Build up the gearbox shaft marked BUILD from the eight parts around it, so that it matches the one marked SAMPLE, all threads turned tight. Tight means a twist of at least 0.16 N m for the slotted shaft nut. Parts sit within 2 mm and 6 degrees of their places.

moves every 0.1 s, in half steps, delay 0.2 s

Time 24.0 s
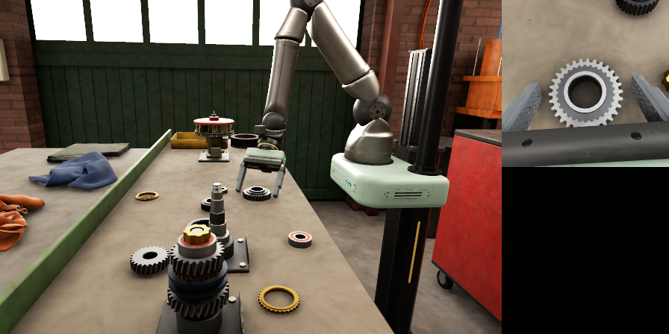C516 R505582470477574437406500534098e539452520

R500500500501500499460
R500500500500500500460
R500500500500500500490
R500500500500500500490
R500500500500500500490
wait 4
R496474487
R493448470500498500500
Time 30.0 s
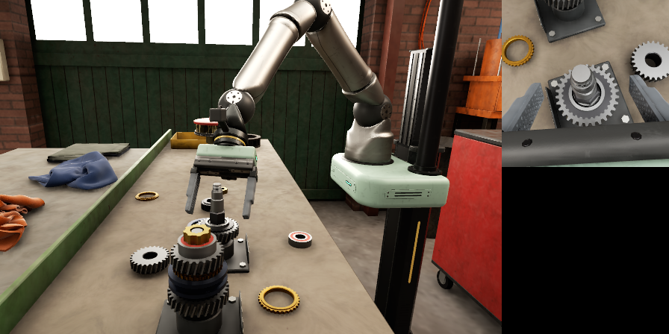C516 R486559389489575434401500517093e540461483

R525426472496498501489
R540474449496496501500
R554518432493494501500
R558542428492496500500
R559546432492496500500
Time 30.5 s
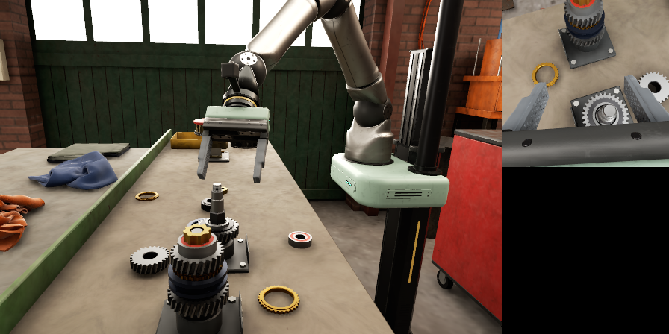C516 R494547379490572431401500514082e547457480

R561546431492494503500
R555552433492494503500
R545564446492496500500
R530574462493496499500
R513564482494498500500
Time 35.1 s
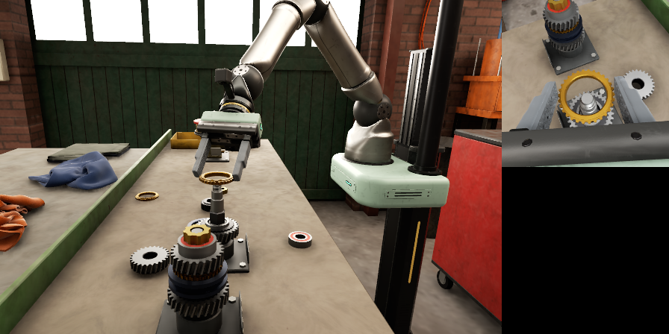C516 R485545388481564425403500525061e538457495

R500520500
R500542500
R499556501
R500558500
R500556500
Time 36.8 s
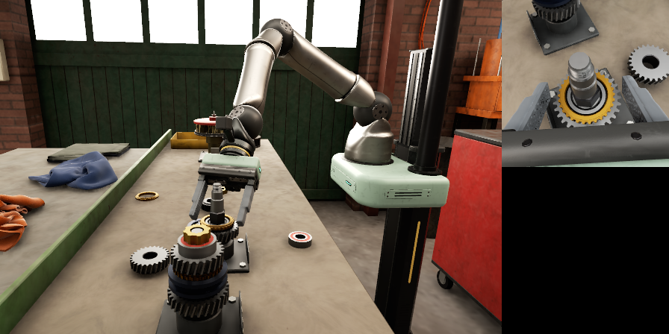C516 R485566388480564426403500526078e517477504

R503488588503502500500
R497494599504502499500
R489498605503504497500
R480504608504504499497
R477510605504504499500
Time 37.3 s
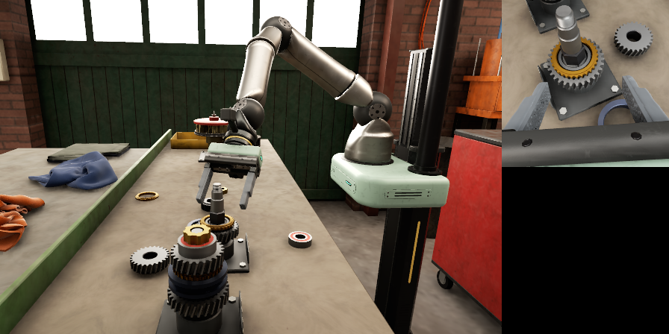C516 R486564406479565427404500527078e518473520

R476512603506506497500
R473518603506506497500
R475522596504504499500
R480528574504504499500
R487528547
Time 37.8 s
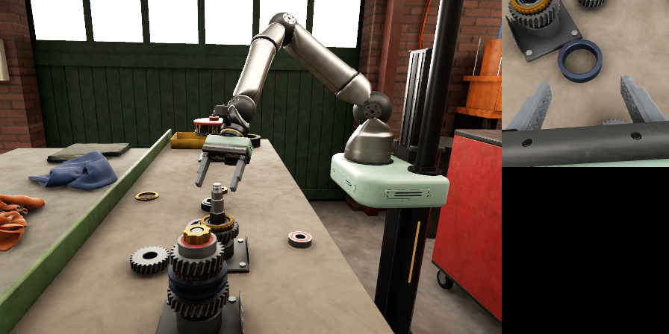C516 R480566435477568431405500532075e524468538

R494518523
hold
hold
hold
R499522499
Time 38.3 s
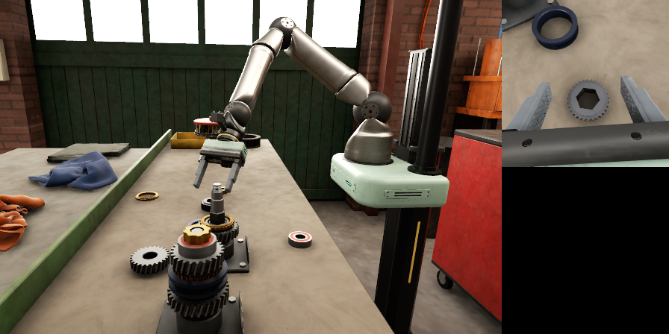C516 R477571447476570432406500533075e525470544

R499544499
R497550500
R497540500
R499524499
hold
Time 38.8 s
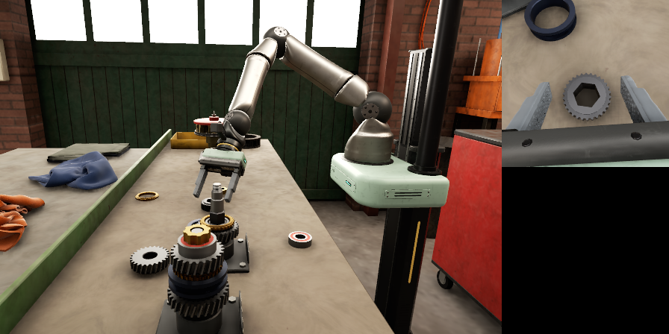C516 R476580447476570432406500533075e518481549

hold
R500500500500500500460
R500500500500500500460
R500500500500500500460
R500498500500500500490
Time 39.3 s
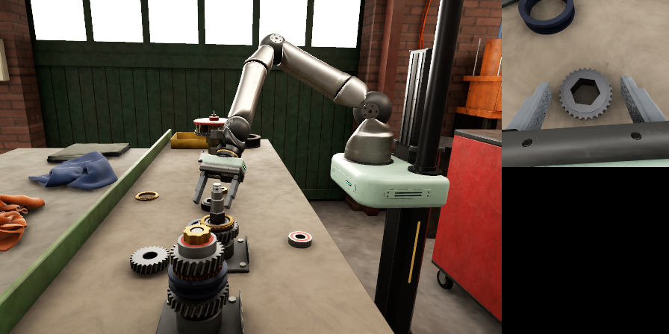C516 R476582446476570432406500533073e518482549

R500498500500500500490
R501500499500500500490
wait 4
R501470493
R504442479
R510430450500498500500
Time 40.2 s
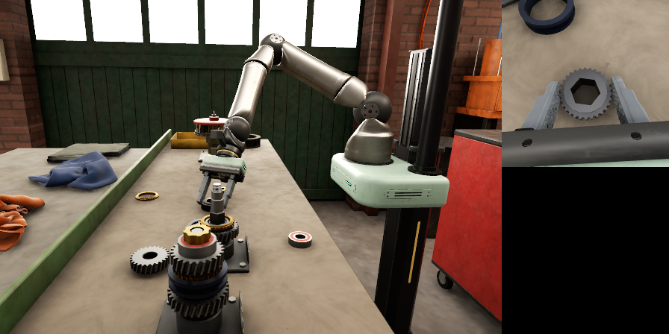C516 R476582446476570432406500533054e518482549

R510430428500496500500
R511432415500494500500
R515434411500494500500
R514438409500496500500
R514438409499496501500e542466412
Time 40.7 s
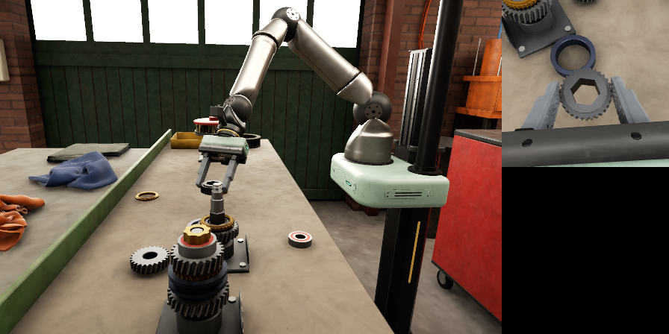C516 R478564432478570432405500531054e527463529

R515438411499494501500e542474421
R514440409e542480421
R515450405501496501500
R515464408500494500500
R511486424
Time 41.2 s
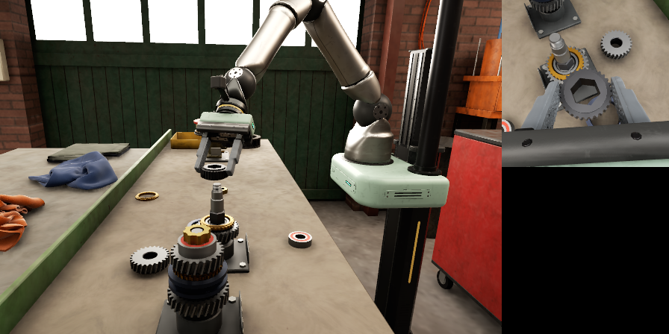C516 R483548406481570431403500526054e539453504

R507504445
R504506473499500501500
R501500493
hold
hold
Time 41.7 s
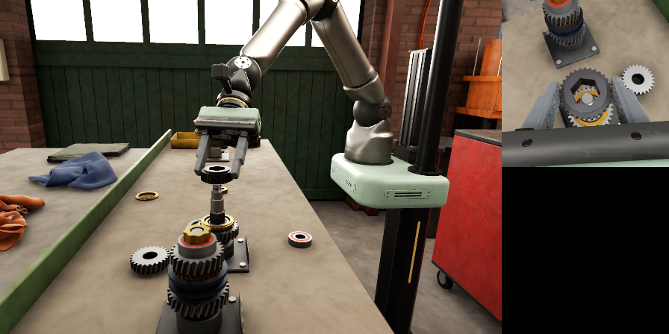C516 R485544388483570430403500523054e542455490

R500524500
R499548501
R499558501
R501552501500498500500
R501544501
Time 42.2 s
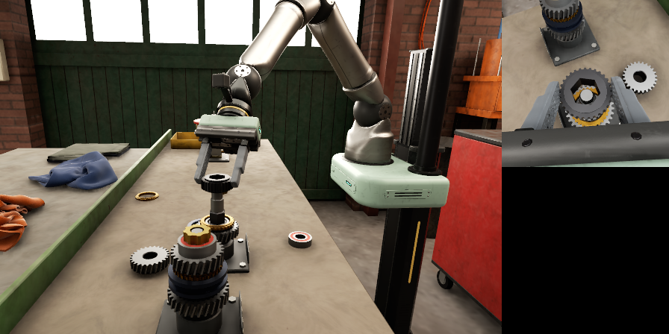C516 R485550388483570430403500523054e539458490

R499536501
R500528500
R500526500
R500514500
R500506500500500500517
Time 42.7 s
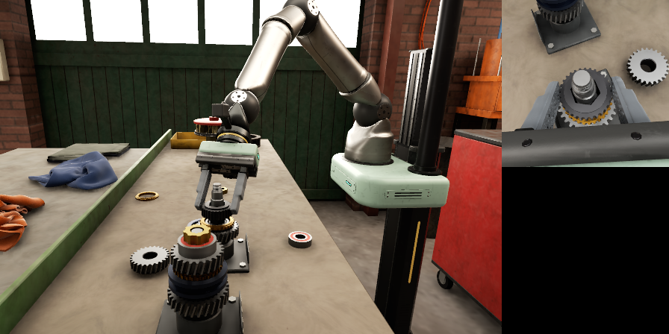C516 R485562388484570430403500523054e530465492

hold
hold
hold
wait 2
R504494524
R506490551500502500500
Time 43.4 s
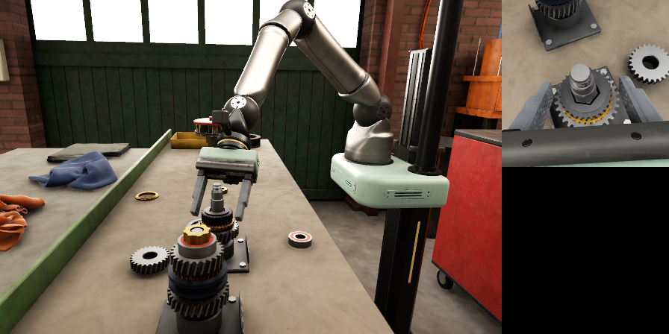C516 R485564388484570430403500523071e529467492

R496492572499506501500
R485506581497508500522
R466524576496510499500
R456540561497512500500
R462542538497510500500
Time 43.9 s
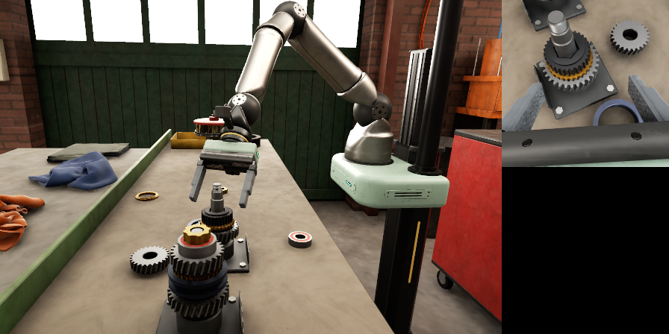C516 R482565407479568430404500529093e523468512

R477534523497506500500
R489520511
hold
hold
hold
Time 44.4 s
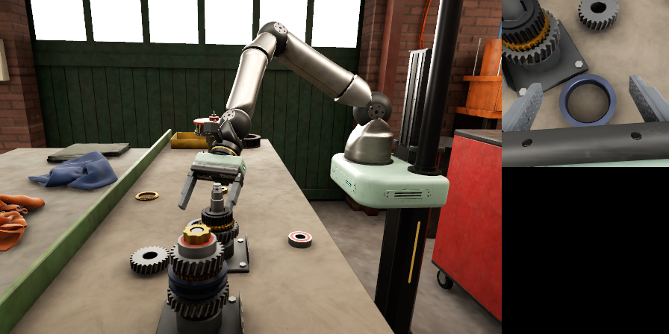C516 R476572413475567430406500534093e516477521

R500522500
R500544500
R499550499
R499540499
R500524500
hold
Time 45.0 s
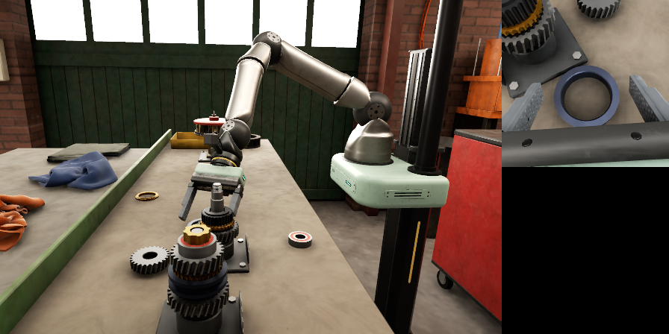C516 R476580413475567430406500534093e511485523

hold
R500500500500500500460
R500500500500500500460
R500500500500500500460
R500500500500500500490
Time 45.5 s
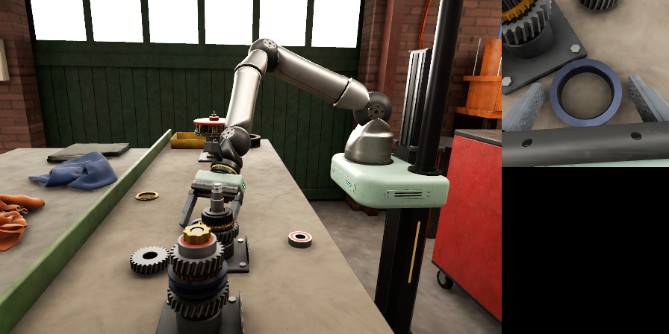C516 R476583413475567430406500534076e510488523

R500500500500500500490
R500500500500500500490
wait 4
R501474499
R501444496
R504418490
R506406486500498500500
R508402480500496500500
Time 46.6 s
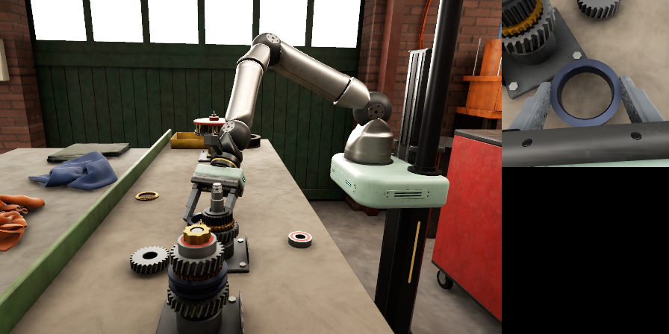C516 R476575412475567430406500534072e516477520

R511402472500494500500
R514406460501494501500e578430442
R518414450500494503500e568450446
R523444438500494500500e547474442
R528472426500494500500e524494442
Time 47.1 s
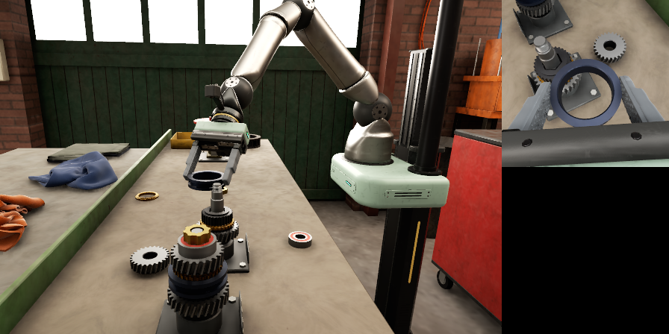C516 R479551405478567429405500530072e533458508

R524500436e506508455
R516512456e496514470
R507510479e494510486
Re496504496
hold
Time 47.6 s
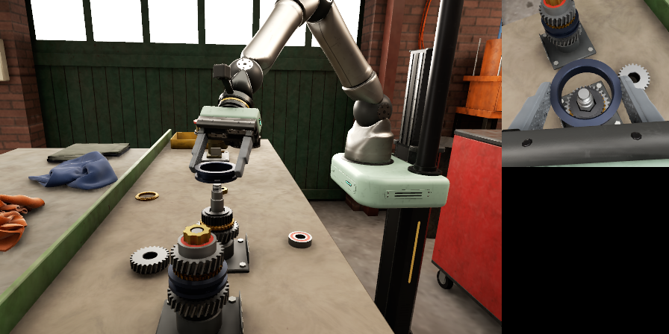C516 R485544389481567429403500526072e540456494

R500500500499498499500
hold
hold
R500522503
R500546503
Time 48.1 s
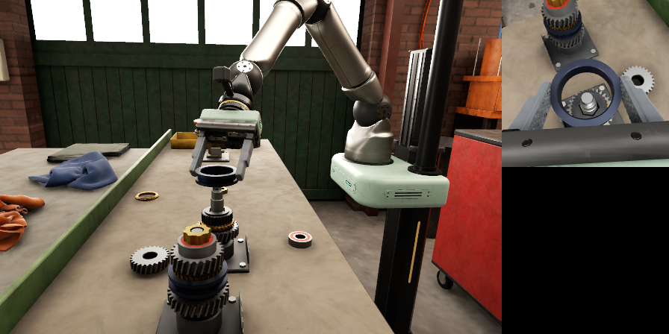C516 R485545388482567428403501525072e539457494

R499558501
R500554500
R500546500
R500536500
R501528501
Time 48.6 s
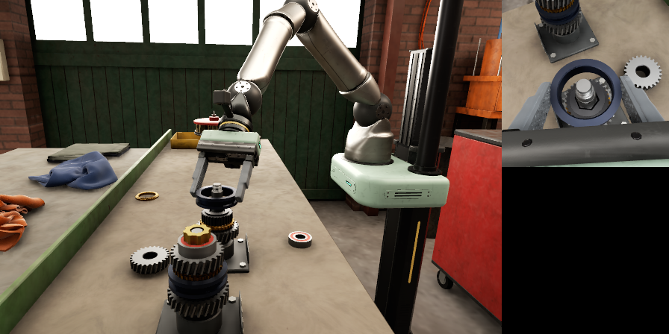C516 R485556389482567428403501525072e530464496

R501524501
R500514500
R500504500500500500518
hold
hold
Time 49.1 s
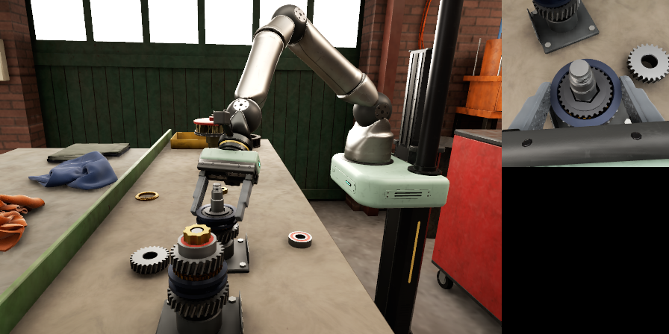C516 R485564389482567428403501525072e524470497

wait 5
R500502500
hold
hold
hold
R501494527500502500500
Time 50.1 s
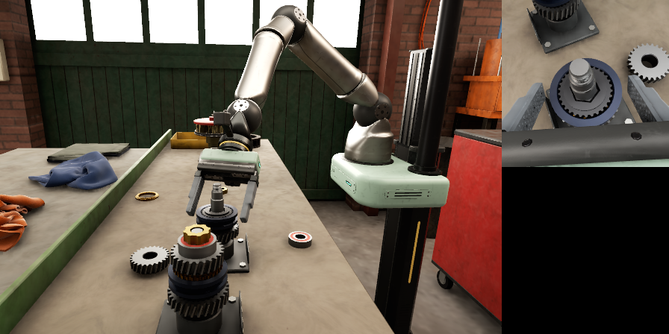C516 R485564389482567428403501525090e524470497

R500488557500504500500
R485486583499508501500
R468492592499510501492
R449498593500514500500
R435504588500516500500
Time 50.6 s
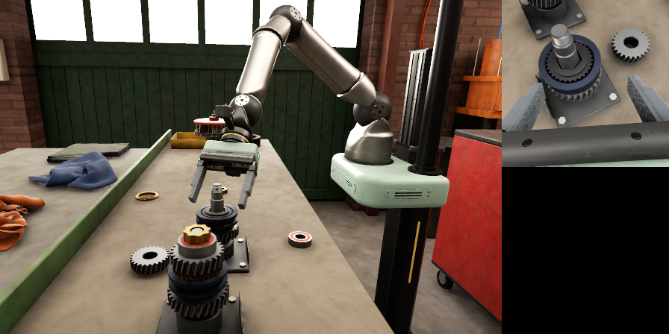C516 R483562403478567429405500530089e523468508

R429508582499518501500
R425510584499520501500
R427508582500518500500
R427508579500518500500
R425508581499520501500
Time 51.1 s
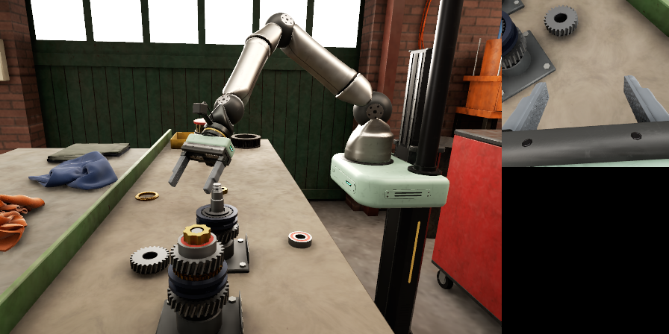C516 R465563427466566433411500545082e521470527

R424510582499520501500
R425510581499520501500
R427510579499518501500
R427516582499518501500
R434522575499518501500
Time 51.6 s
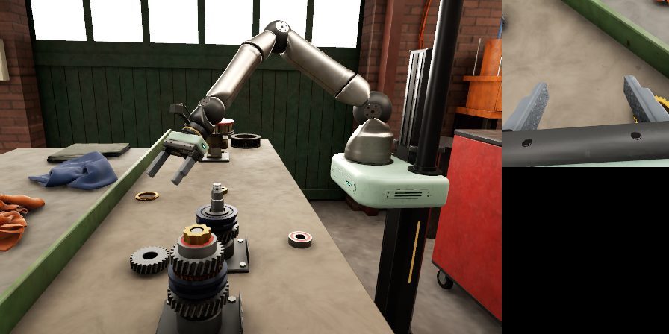C516 R444566449454565440421500561082e520474538

R449526557500514500500
R466528537500510500500
R483516517
hold
R501500499
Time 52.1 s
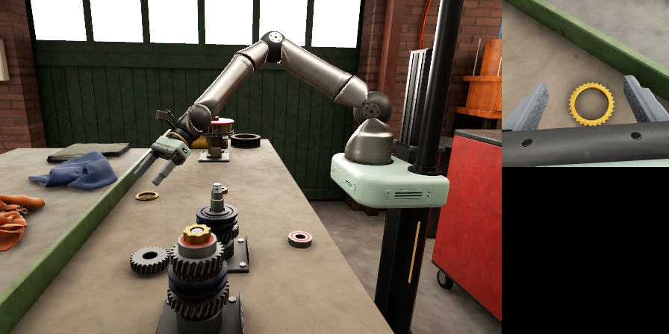C516 R430572464446564445429500570082e517481544

hold
R500504500
R499522499
R496542499
R496548499
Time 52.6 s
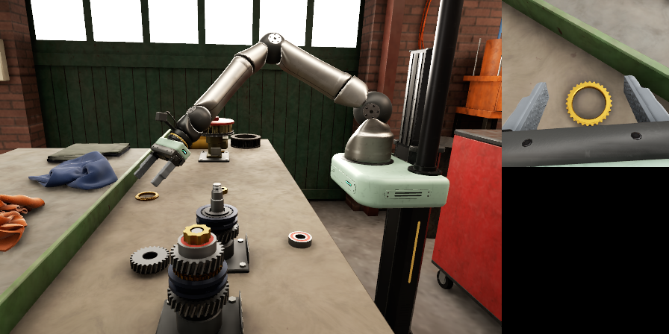C516 R430573465446564446429500570082e517482545

R499540499
R499524499
hold
hold
R501500501500500500460
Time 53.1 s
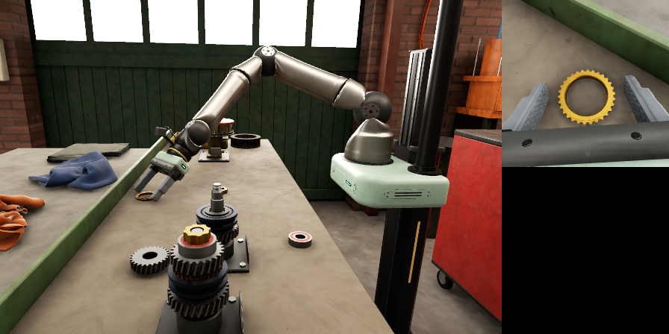C516 R429583464446564446429500570082e512492548

R500500500500500500460
R500500500500500500460
R500500500500500500490
R500500500500500500490
R500500500500500500490
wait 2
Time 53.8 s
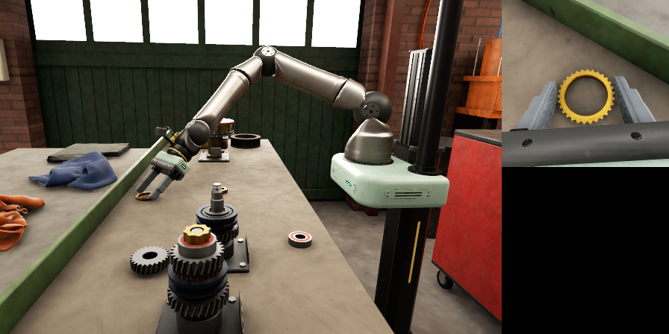C516 R429583464446564446429500570061e512492548

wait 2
R507476490
R518452476500496500500
R534444455500490500500
R545446438500486500500
R554452426500486500500
R556456421500484500500
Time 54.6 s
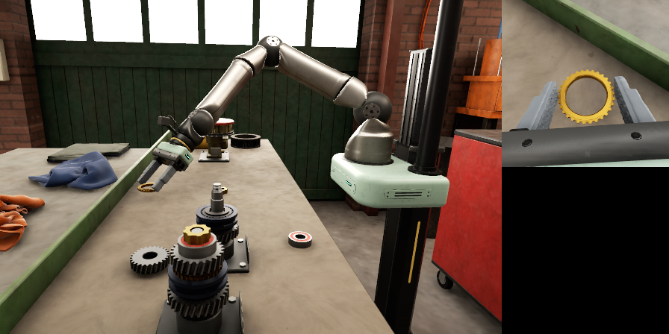C516 R434573457449564443425500567061e515484544

R556460421500484500500
R559462421500484500500
R559462421500484500500
R556462421500484500500
R558462422500482500500
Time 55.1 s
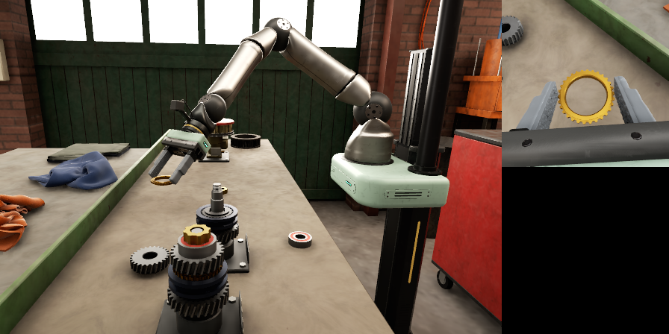C516 R450562435458564436416499555061e520472532

R559462421500482500500
R559462421500484500500
R558460422500484500500
R558462422500484500500
R559468421500484500500
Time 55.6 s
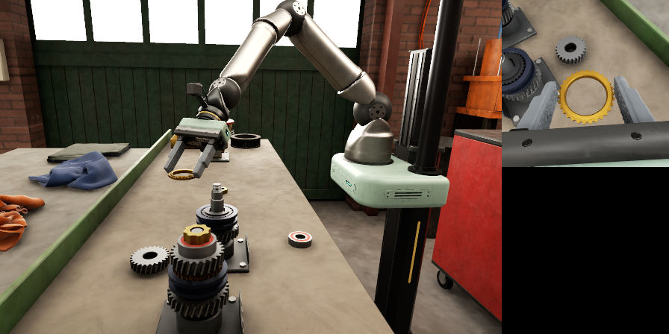C516 R467551413468564430409499541061e527463517

R558476419500486500500
R556484424500486500500
R547496439500490500500
R530506459500494500500
R516506479
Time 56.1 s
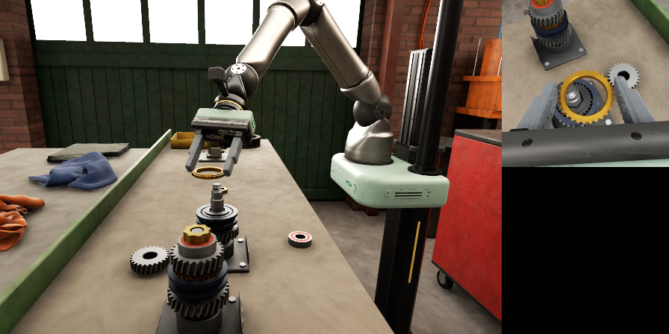C516 R483544392479564426404499527061e535457501

hold
hold
hold
hold
hold
R500522500
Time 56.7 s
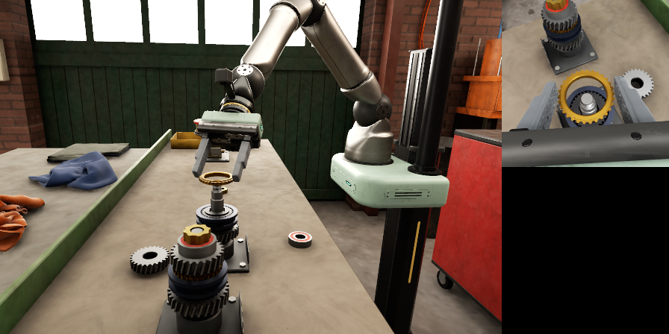C516 R485545388480564426403500526061e536458497

R499542501
R499554501
R500552500
R500542500
R500530500
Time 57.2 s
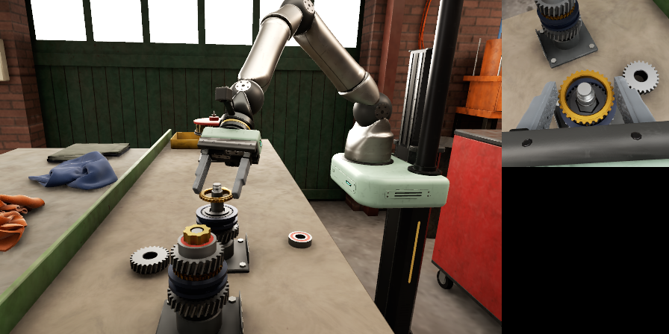C516 R485555388480564426403500526061e530463499

R501516501
R500504500500500500517
hold
hold
hold
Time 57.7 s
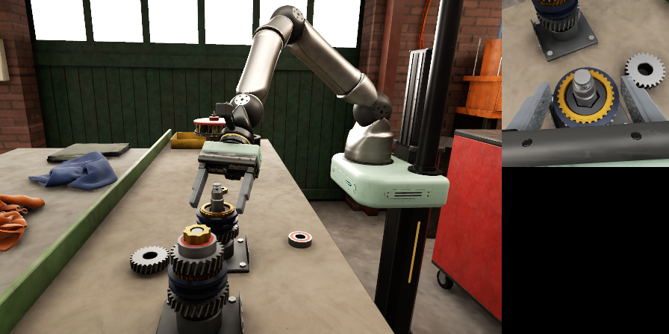C516 R485560388480564426403499526078e524470500

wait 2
R499470499
R494438497500498500500
R477420492500494500500e552454473
R452422486499490499508e537474469
R426458480500484500500e500516460
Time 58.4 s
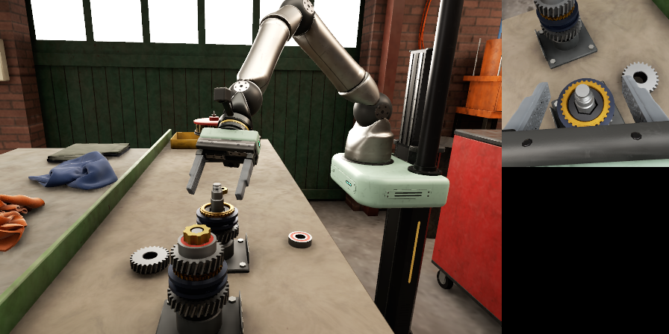C516 R483549387481564426403499524078e532462497

R414500473500482500500e460560458
R412546475500482500500
R428572479500482500500
R452590486500484500500
R469598492499486501500
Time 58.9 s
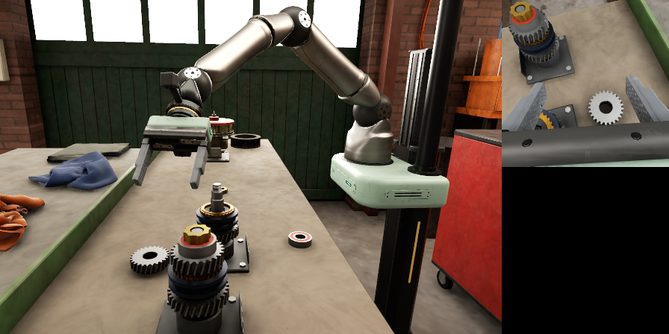C516 R462552381494565424400500507086e523478486

R484580496497490500500
R494558500
R500530500500498500500
hold
hold
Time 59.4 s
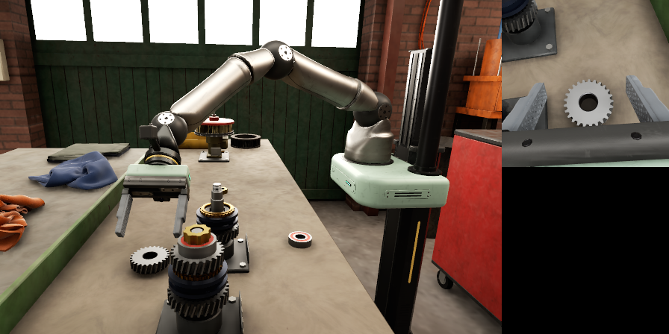C516 R458570380501564423400501500086e515493483

hold
R500526500
R499550499
R499552499500502500500
R500536500
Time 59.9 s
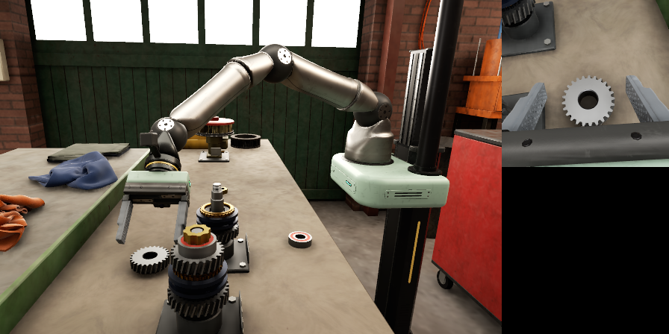C516 R458574380501564423400500499086e515496483

R500520500
hold
hold
R500498500499500501460
R500500500500500500460
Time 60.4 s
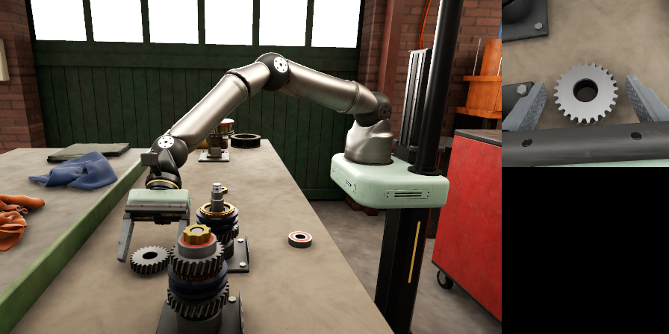C516 R458581380500564423400500500086e513501482

R500500500500500500460
R500500500500500500490
R500500500500500500490
R500500500500500500490
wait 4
R503472500
R508442503500502500500
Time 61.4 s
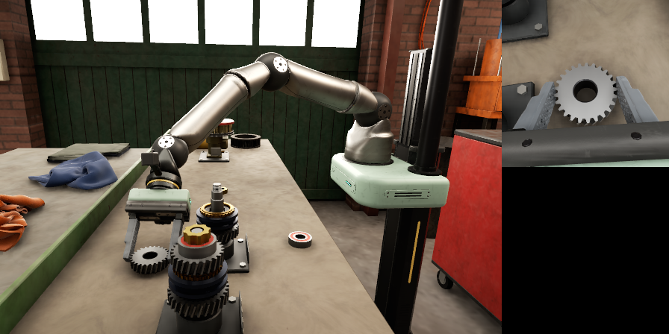C516 R458581380500564423400500500064e513501483

R517414506500508500500
R527404510500512500500
R534400511500514500500
R538402513500516500500
R541406513500516500500
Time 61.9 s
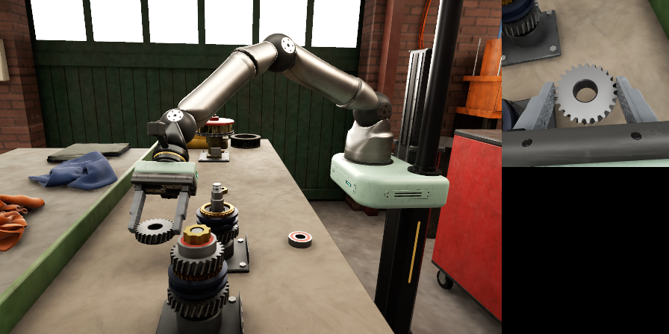C516 R461565381496564423400500506064e518486486

R548412514500516500500
R565444520500516500500
R578478524500512500500
R568500523500508500500
R547510516500504500500
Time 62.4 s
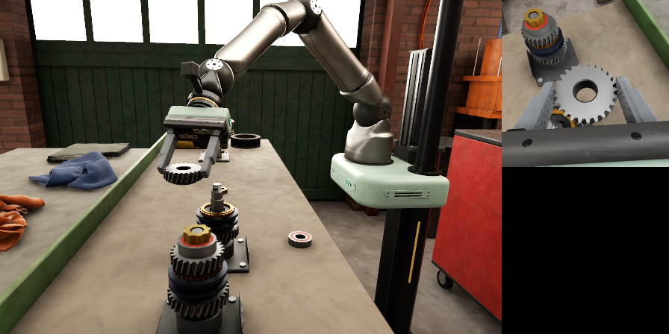C516 R474542385483564425402500521064e534462492

R524508507
R508502503
hold
hold
R499514499
